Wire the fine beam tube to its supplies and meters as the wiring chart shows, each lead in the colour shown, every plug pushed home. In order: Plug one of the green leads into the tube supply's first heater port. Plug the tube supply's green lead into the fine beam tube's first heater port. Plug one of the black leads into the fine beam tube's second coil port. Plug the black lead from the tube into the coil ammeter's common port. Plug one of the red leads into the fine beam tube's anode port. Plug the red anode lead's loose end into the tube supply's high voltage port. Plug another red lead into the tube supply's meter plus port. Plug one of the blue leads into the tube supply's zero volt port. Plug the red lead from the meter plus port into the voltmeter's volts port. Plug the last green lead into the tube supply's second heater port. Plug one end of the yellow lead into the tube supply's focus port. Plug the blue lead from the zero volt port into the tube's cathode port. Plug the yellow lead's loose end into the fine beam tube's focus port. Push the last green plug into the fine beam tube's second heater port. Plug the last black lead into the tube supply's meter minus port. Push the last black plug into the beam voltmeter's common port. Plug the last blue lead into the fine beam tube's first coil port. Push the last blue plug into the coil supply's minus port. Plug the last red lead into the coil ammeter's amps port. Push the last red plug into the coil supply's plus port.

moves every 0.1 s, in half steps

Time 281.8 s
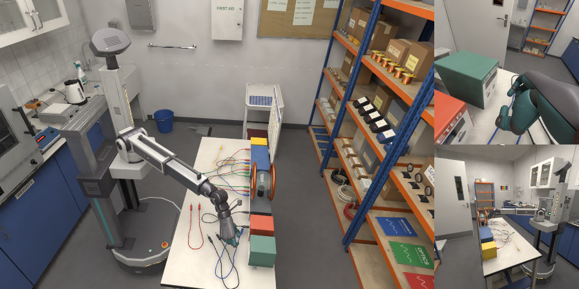C536 R529775422547588495490500401009t517528604i518567605m507536586r491531579l482532570e486730468

B500445500
B500450500
B500456500
B500463500
B500471500
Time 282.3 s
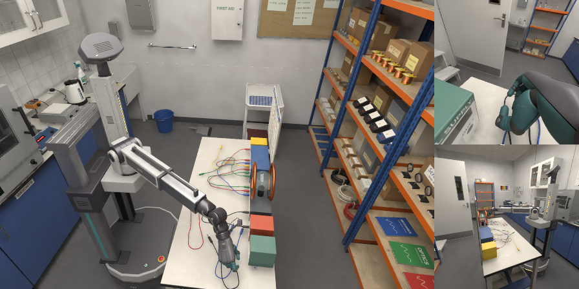C536 R528775397547588495490500401009t517528604i518567605m507536586r491531579l482532570e485730442

B500479500
B500488500
hold
hold
hold
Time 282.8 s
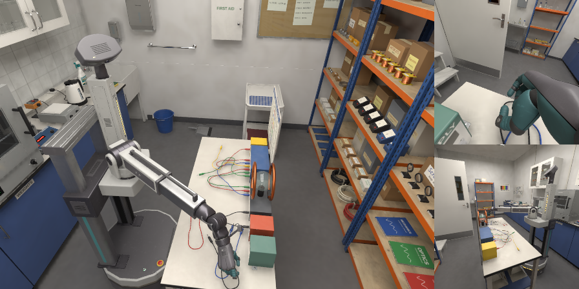C536 R527774390547588495490500401009t517528604i518567605m507536586r491531579l482532570e485730436

hold
hold
hold
R500500522500496500500
R497500547500490500500
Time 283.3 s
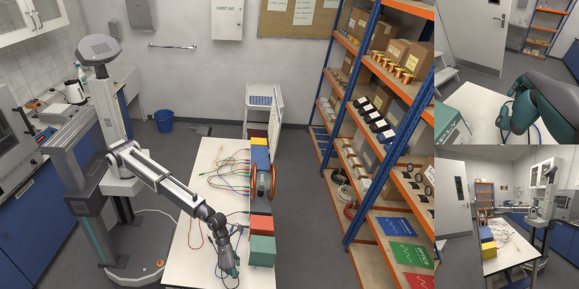C536 R527775391547588496491500400009t517528604i518567605m507536586r491531579l482532570e484730437

R494500580500484500500
R491500605499478503500
R490500618499476503500
R491502622501474502500
R491502622501474502500
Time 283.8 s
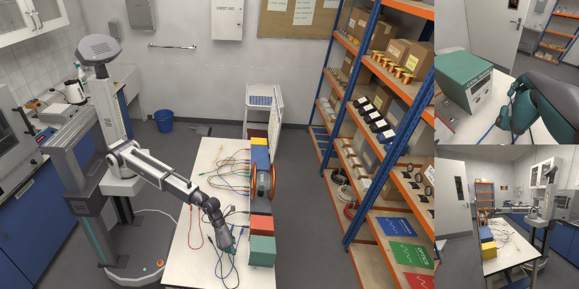C536 R525775416546589503508499400009t517528604i518567605m507536586r491531579l482532570e475730459

R492500621501474502500
R495500622503474501500
R498502620501474502500
R502502618501474502500
R508500616501474502500
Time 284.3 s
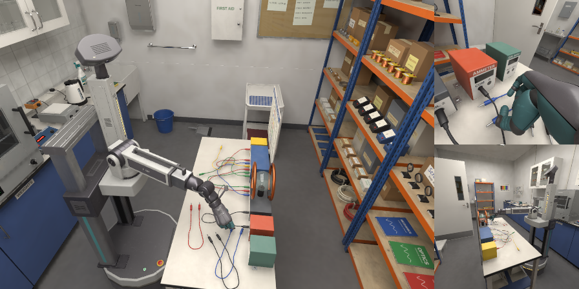C536 R523775453542589514534499406009t517528604i518567605m507536586r491531579l482532570e467730482

R511500617501474502500
R511500617501474502500
R516500618503472501500
R522500619503472501500
R520502620501474502500
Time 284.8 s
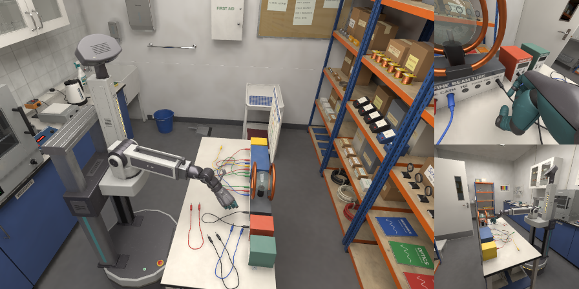C536 R526775486537590524556500417009t517528604i518567605m507536586r491531579l482532570e466730502

R517502622501474502500
R514500626500474500500
R512500630500474500500
R510500631501474502500
R509500632501472502500
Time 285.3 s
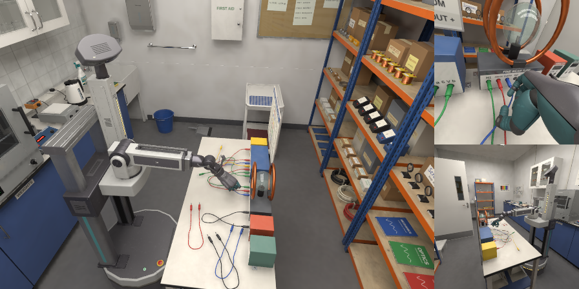C536 R529775521529591530573499432009t517528604i518567605m507536586r491531579l482532570e467730524

R504500635501472502500
R498500637503474501500
R489500635503474501500
R484500634500474500500
R478500633500474500500
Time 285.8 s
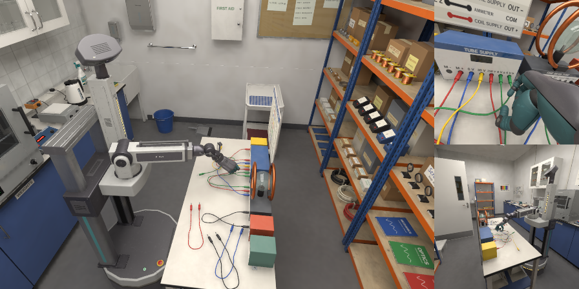C536 R526775559520591536588499452009t517528604i518567605m507536586r491531579l482532570e466730547

R474500630501474502500
R472500627501472502500
R471500625501474502500
R469504622503478501500
R468508618503482501500
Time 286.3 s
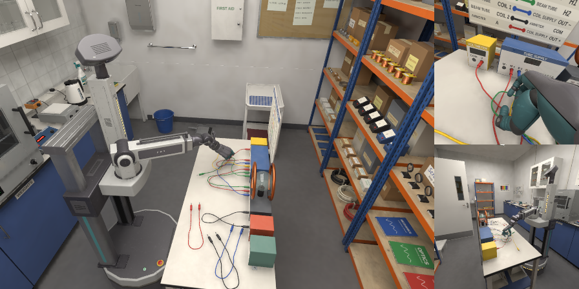C536 R518776594511592539596500473009t517528604i518567605m507536586r491531579l482532570e462730569

R467512611501488502500
R465514605501492502500
R466516591
R469516574
R479512552
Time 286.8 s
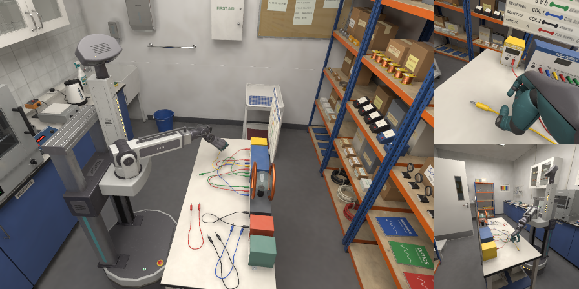C536 R508780621508592539598500479009t517528604i518567605m507536586r491531579l482532570e456733589

R489506531
R494502513
hold
hold
hold
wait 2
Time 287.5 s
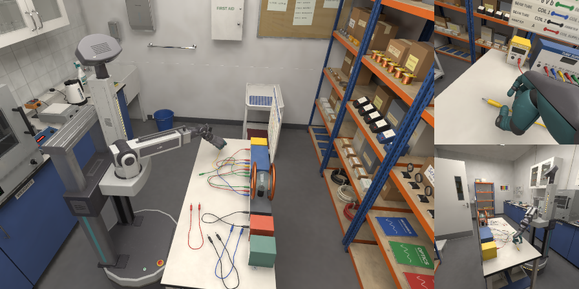C536 R506781625508591540598500479009t517528604i518567605m507536586r491531579l482532570e454734593

hold
R502500496
hold
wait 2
R506512506504500500500
R512524516508498502500t501503499i501496499r500499498l500500499
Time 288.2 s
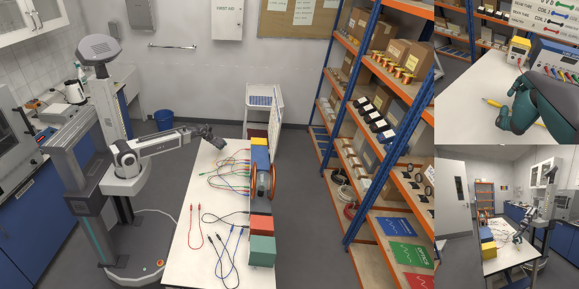C536 R506781625508591540598500480009t517528604i518567605m507536586r491531579l482532570e455735593

R514536522509498503500t500501500i500499500r500500499l500500501
R513540520509498503500t500502499i500497499l500500501
R508536512t500506498i501494497m500499497r500499497l501500498
R505530504503500501500t500499500i500499500m499500501r500500499l500500501
R502524499t500499501i500501501r499500500
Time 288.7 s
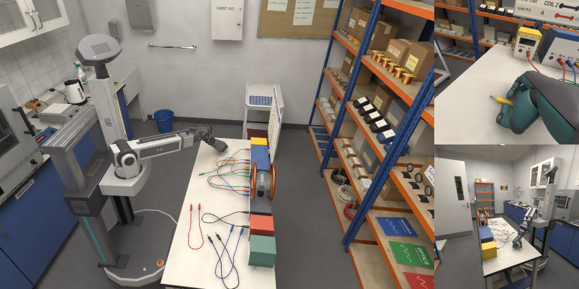C536 R509792630506588546598504481001t518533602i519562603m507535585r491531577l482532569e458743595

R501520497r500500501
R501518497t500499502i500500502
Rt499503502i500498502
hold
Rt498504502i499498502
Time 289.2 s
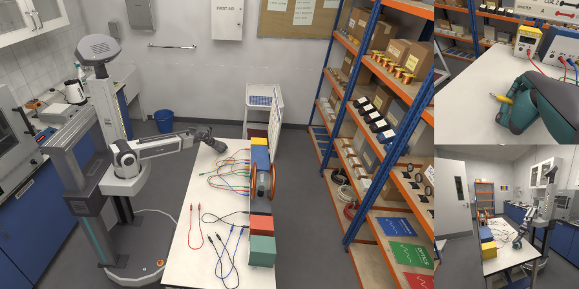C536 R509793630506588547598503481000t520533602i520559602m506536587r491531578l482532571e459745594

Rt498501501i499502502
Rt498503500i500498500m500500499r500500498l501500499
Rt499508498i501494498m501498496r500499496l502500497
Rt499510496i501491496m501498496l502499496
Rt499510496m501498496r500499496l502499496
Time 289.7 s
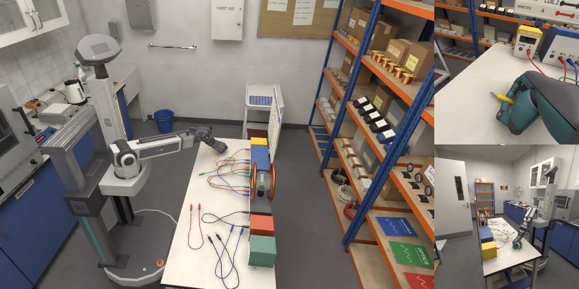C536 R509793630506588546598503481000t520536602i519558601m507535584r491531576l483531568e459745595

Ri502491496m500498496r500499496l502499496
Rm500498496r500499496l501499496
Rm500499496r500499496l501499496
Rm500499496r500499496l501500496
R503512501m500499496r500499496
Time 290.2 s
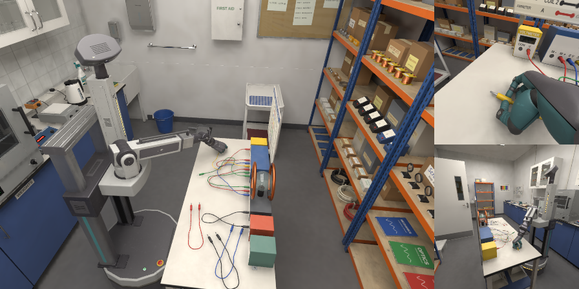C536 R509793630506588546598503481000t521537602i521558602m507532577r492529571l484530561e459745594

R503498501i500491496m500499496r500499496l500500498
R503482501500504500500m500499496r500499496l500500498
R501462502500520500500
R498444497500538500500t499505497i499493497m500500497r500500496l500501499
R500426478502548499500t500504497i499494497r500500496l500501499
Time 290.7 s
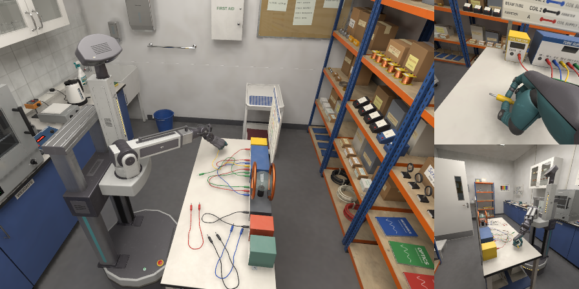C536 R509783629515588544593504462000t519537604i520558604m507531572r492528567l483530558e456738598

R506412458502550499500t500505497m500501498
R509402440500546500500t500506496i501492495m500501498r500500497
R511396429497540499500i502491495
R511396421497538499500t501508495i502490494
R511402417500536500500r500501498
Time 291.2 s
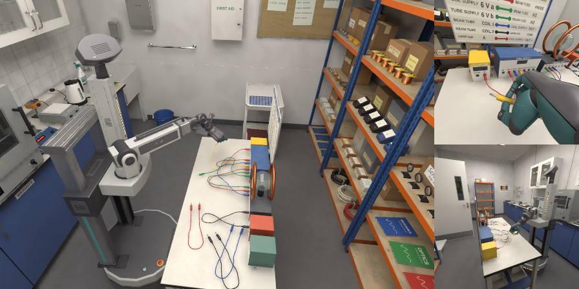C536 R512756612531588535571503429000t519537604i519558603m507532570r492528565l483531557e455717597

R511414405500536500500
R512428393499538498500
R512448381497536499500
R511468372497534499500
R510488368497532499500
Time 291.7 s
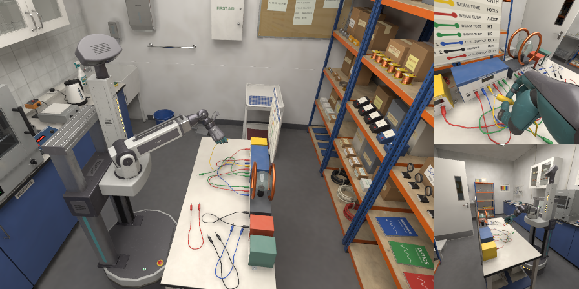C536 R515741580541588523545502410000t519537604i519558603m507532570r492529564l483531557e457703582

R507504367498530501500
R509512366498528501500
R508512364497528499500
R508512364497528499500
R508514364498528501500
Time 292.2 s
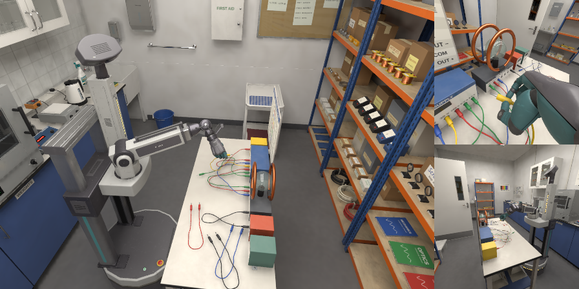C536 R517744544546588511520502402000t519537604i519558603m507532570r492529564l483531557e461705560

R506516365498528501500
R507522367497526499500
R510536375497524499500
R514554384497522499500
R519572400497518499500
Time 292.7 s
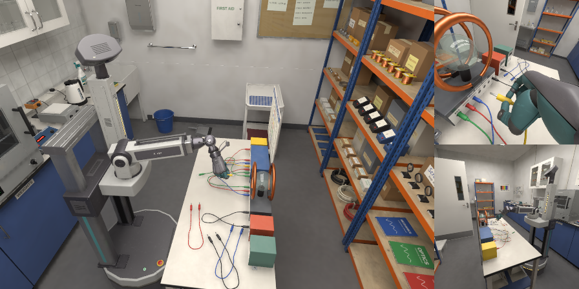C536 R519753513547588501500501400000t519537604i519558603m507532570r492529564l483531557e468713538

R522584412498514501500
R524590423498512501500
R525592432497510499500
R527584449
R529572467500504500500
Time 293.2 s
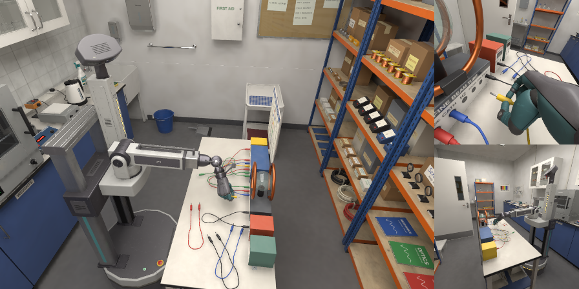C536 R526776494547588496491500400000t519537604i519558603m507532570r492529564l483531557e477732525

R526550481
R523526492
R515510497t500506496i502492495
R506504498t499503498i501495497l501500500
Rt499502499i501496498l501500501
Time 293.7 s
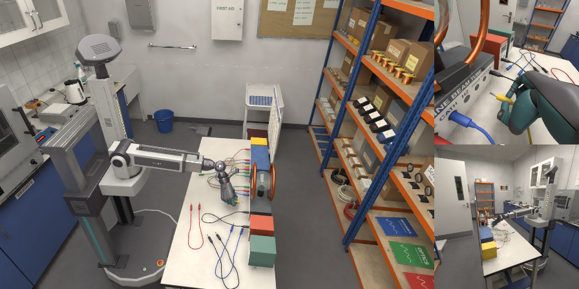C536 R530784492547588495490500401000t519537604i519558604m507532570r492529564l483531556e482738523

Rm500500501
Rt499502498
hold
hold
R513500494500498504500
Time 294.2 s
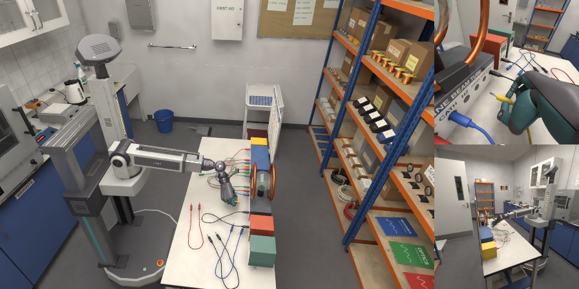C536 R530784492547588495490500401000t519536604i520558604m507532571r492529564l483531556e482738523

R525498491501494509500
R531498489499494510500
R530500491501494509500
R525500494
R518500495
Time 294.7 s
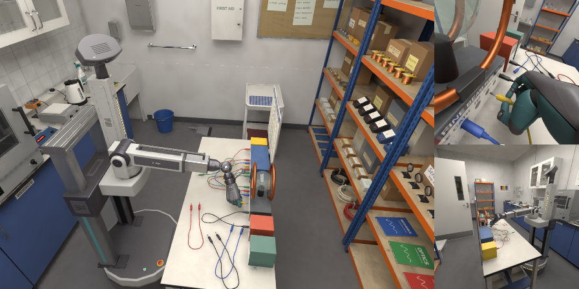C536 R538784490541591498494500400000t519536604i520558604m507532571r492529564l483531556e491736521

R515500497
R511500498
R506500498
hold
hold
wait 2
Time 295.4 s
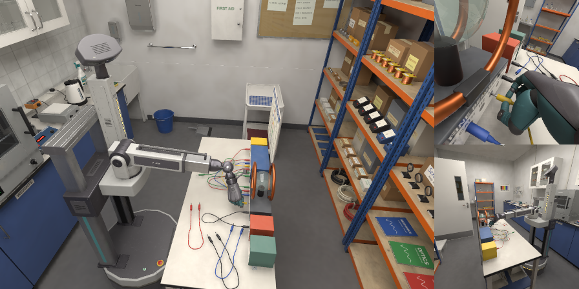C536 R539784489541591498494500400000t519536604i520558604m507532571r492529564l483531556e493736520

hold
R500502500
hold
hold
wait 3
R493500500
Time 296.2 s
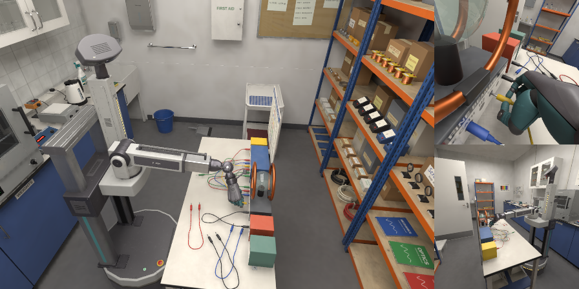C536 R539784490541591498494500400000t519536604i520558604m507532571r492529564l483531556e493737520

R486500500
R484500501
R488500500
hold
R499502498
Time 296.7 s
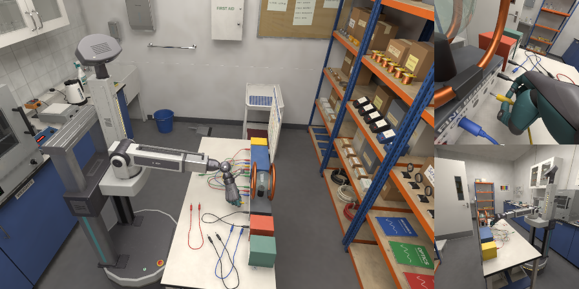C536 R536784490541591498494500400000t519536604i520558604m507532571r492529564l483531556e489736521

hold
hold
hold
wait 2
R507498500
R514498500499502503500
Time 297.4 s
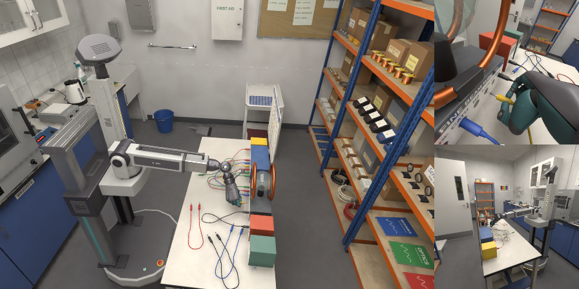C536 R537784490541591498494500400000t519536604i520558604m507532571r492529564l483531556e490736521

R516498499t500502499i501495497l501500502
R515500497500502500500
R511500498
R508500497
hold
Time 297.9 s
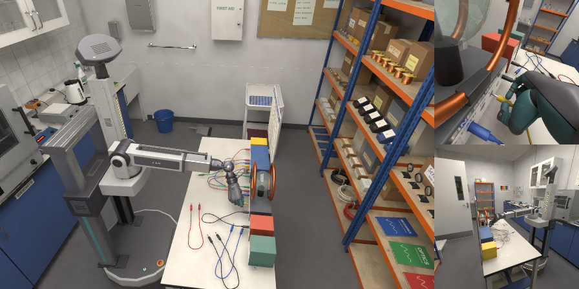C536 R539783490540592497493500400000t519536604i520556602m507532571r492529564l483531557e494736521

R503500498t500505498i500496498m500500501l500500501
hold
hold
hold
hold
R503500498r499500499l501500502
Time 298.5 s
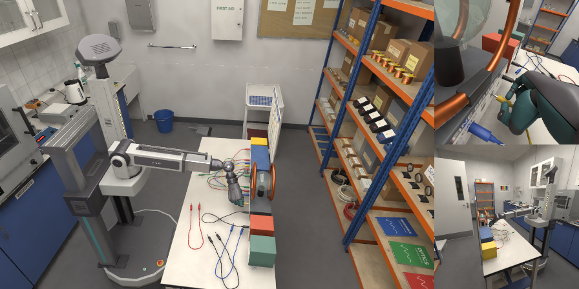C536 R540783490540592497493500400000t519536605i520556602m507532571r492529564l483531557e494736521

R506500498i500497499m500501501r499500500
R508500497t500504497i500498499m500501502r500500501l501500503
R509500499m500501503r500500501l501500503
R511500498m500500503r500500501
Rt501505497
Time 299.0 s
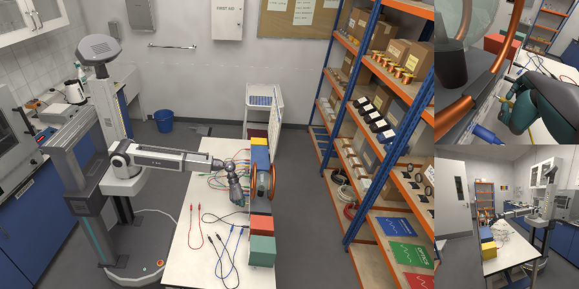C536 R542783490540592497493500400000t518536605i519557603m507533575r492529567l483530559e496736521

R506502498t501505496i500496498m500500499r500500498
Rt501505497i500497499l501501500
Rt500504497m500500499r500500499l501501501
R501500497t501504497m500500501
Rt500503498i500498499m500500502r499500501l501500503
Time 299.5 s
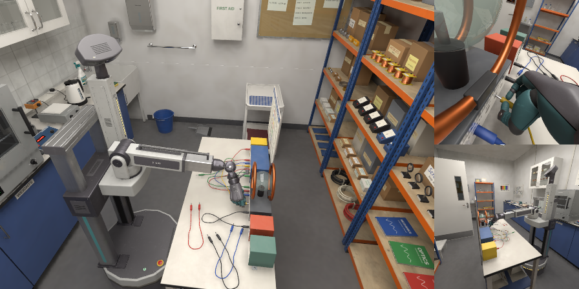C536 R542784490540592497493500400000t519536605i519557603m507533574r492529567l483531559e496736521

Rm500500503
Rt499503498i501497498r499500501
Rt499502499
Rt499499501i500500501m500501504r500501503l500501505
R498500501t499502501i500498500m499504510r500502509l499502510
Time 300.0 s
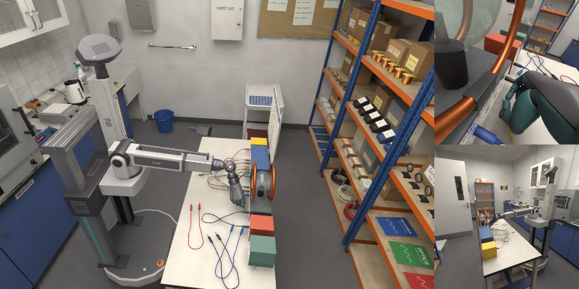C536 R542783489540592497493500400000t518540603i520554602m507533577r492529570l483531562e496736521

R488502500t499503501
R477502501i500498500
R469502503500504500500t500503500i500499500
R474502505500508500500t500501500i500499500m500500501
R489502502t501500498i501497498m500499499r500500498l501500499
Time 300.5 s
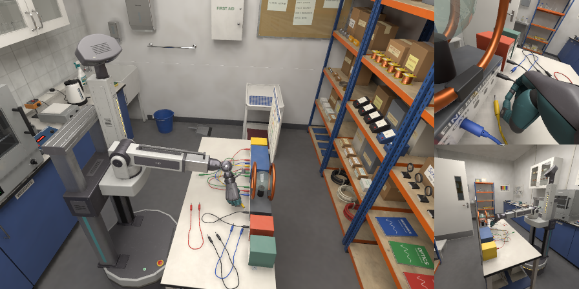C536 R536784490540591496489500401000t517541605i520554603m506536586r492531578l482532571e491737522

Rm500498496r500499496l501499497
Rl501499496
Rt500501499i500499499
Rt500497501i499505501m500500501r499500500l501500500
Rt499492502i498512503m500501503r500501502l500501502
Rt499491499i497514503r500501503
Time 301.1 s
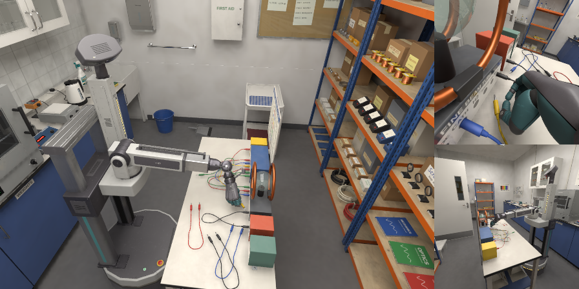C536 R536784490540592496489500401000t518538604i519557603m506535584r491531576l482531567e491737522

Rt500490501m500501503l500501502
Ri499505501m500501502l500501502
Rt501497501l500500502
Rt500499500
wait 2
R500498500
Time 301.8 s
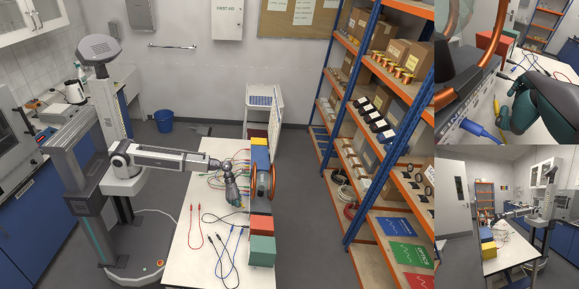C536 R536784490540592496489500401009t518528604i518567605m506536587r492531578l482532570e491737522

hold
R496494500
R484484501500500504500
R472480501501500509500
R468490502501500509500
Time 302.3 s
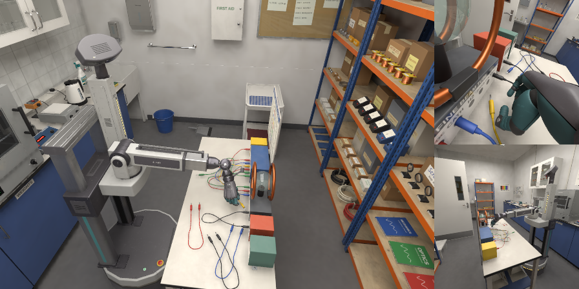C536 R532781491537593496489500401009t517528604i518567605m506536587r492531578l482532570e489733522

R472500501501500509500
R486502500
hold
hold
hold
hold
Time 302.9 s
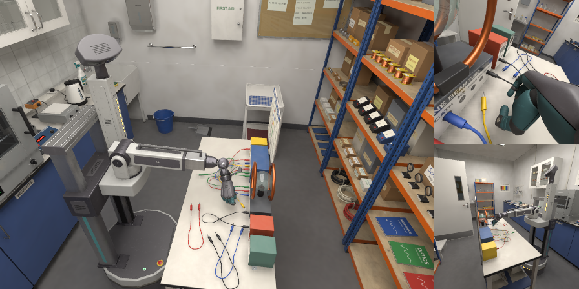C536 R528781491534594496489500401009t517528604i518567605m506536587r492531578l482532570e486733523

R501500502501488497500t500498500i500503500
R502498503502474496500t499494501i499506500
R500496504502466496500t499491502i499509500
R502494506502464496500t498490502i498510500
R502494506502462496500t498489505i498511506
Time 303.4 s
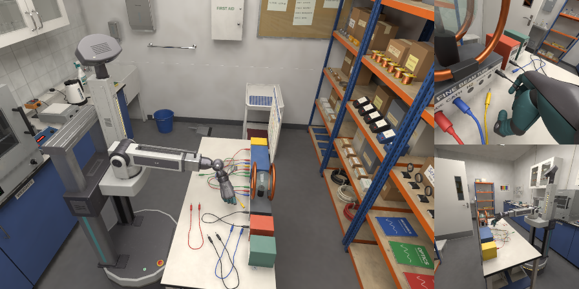C536 R529780493536593507516502401023t516519606i516577606m506536587r492531578l482532570e479732519

R502496503504462495500t498488509i498511510
R503496505504462495500t499489512i499511514
R502494506504462495500t499490511i500508511
R502494506505462497500t501491507i501507506
R502496503505462497500t503490504i501509500
